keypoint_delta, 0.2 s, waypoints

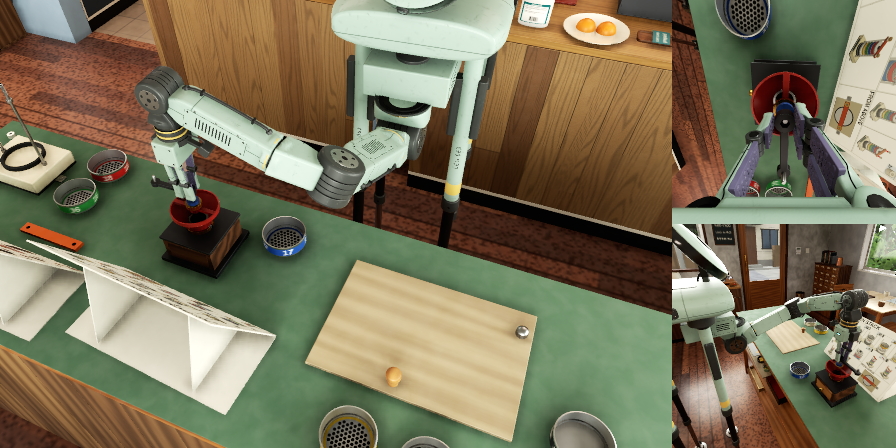R -340 807 859, 0 100 0, -37 0 -93, 24. Base. Camera 1812, -2 74 68, 100 2 0

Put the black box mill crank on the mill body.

R500505500495500489504500511 B500500500
